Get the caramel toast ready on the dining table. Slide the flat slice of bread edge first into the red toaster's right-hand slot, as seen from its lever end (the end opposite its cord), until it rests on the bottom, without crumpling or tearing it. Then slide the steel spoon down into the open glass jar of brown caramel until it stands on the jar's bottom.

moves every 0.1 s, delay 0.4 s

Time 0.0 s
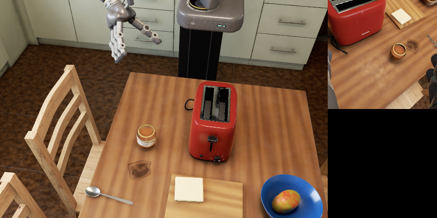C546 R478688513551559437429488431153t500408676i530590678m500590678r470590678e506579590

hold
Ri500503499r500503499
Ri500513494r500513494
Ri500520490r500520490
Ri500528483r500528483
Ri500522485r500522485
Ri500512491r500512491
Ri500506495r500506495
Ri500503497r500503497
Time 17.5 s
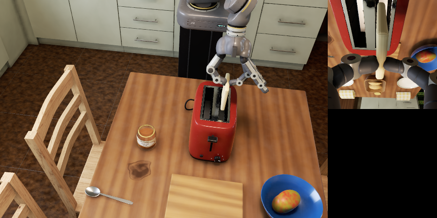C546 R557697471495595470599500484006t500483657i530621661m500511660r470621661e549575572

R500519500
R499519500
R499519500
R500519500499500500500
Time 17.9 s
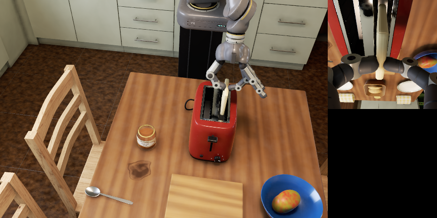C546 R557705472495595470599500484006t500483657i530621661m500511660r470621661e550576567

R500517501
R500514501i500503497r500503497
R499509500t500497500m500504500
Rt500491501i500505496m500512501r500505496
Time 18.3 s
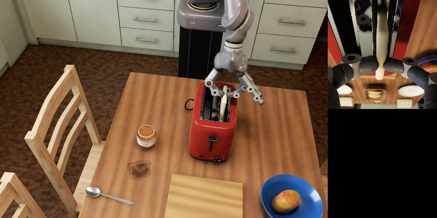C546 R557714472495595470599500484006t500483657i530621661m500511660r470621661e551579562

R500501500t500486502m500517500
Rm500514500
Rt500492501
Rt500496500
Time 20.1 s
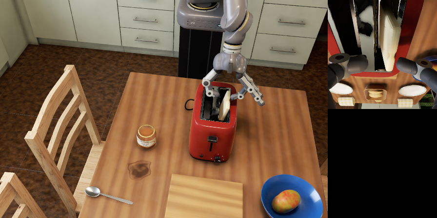C546 R555711471495595469598500483046t500465659i530625656m500534663r470625656e550578564

R457496477498507502500
R453502479498506502500
R452506481498506501500t500500499
R450508482498507501500
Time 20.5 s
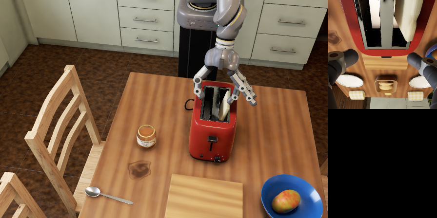C546 R542703461491594468597501475079t500448676i530625656m500550678r470625656e546579562

R450508482498507502500
R451508482498507502500
R451508481498507502500
R451508481497507502500e488516480
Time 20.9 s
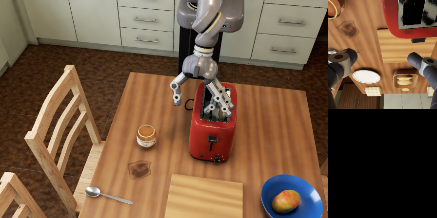C546 R520705452486593468594502465080t500448676i530625656m500551678r470625656e541583554

R451508482497507502500e487517481
R451508482498507502500e484519481
R450508482498507502500e482520480
R450508482498506502500e482521481
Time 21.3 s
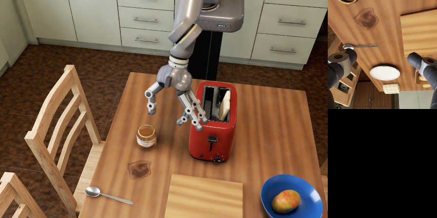C546 R498708443480592467589503455080t500448676i530625656m500551678r470625656e534589545

R451508481497506502500e481524482
R452509481497507501500e481526482
R453510482498507501500e482528482
R458514482498507502500e485531481
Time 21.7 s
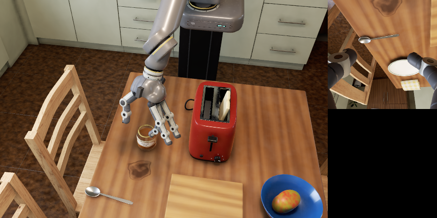C546 R479712436475591468584504446080t500448676i530625656m500551678r470625656e528596539

R466520483497509503500e489533481
R476527483497510503500e495534480
R482533484497510503500e500537478
R487538484496510503500e504540478
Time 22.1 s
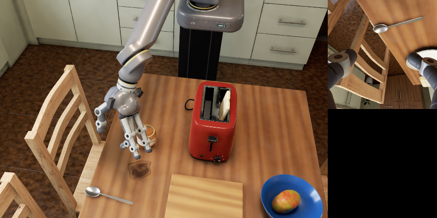C546 R455717427469590468577504437080t500448676i530625656m500551678r470625656e518612528

R489539485496510503500
R491535486497510503500
R493530488497508502500
R495522491498506502500
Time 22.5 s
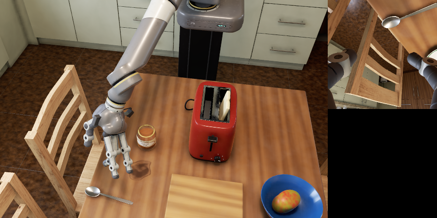C546 R446731420461587470566504425080t500448676i530625656m500551678r470625656e517629518

R497513495
R500506497499501501500
hold
hold
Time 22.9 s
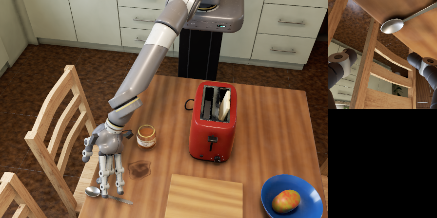C546 R442744415455585473556503417080t500448676i530625656m500551678r470625656e517646513

R500499500
hold
hold
R499506499
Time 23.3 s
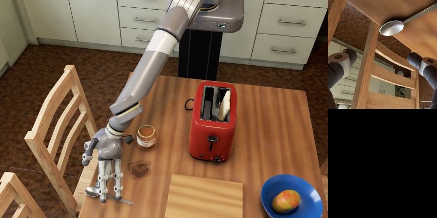C546 R441746414454585473555503416080t500448676i530625656m500551678r470625656e517648512

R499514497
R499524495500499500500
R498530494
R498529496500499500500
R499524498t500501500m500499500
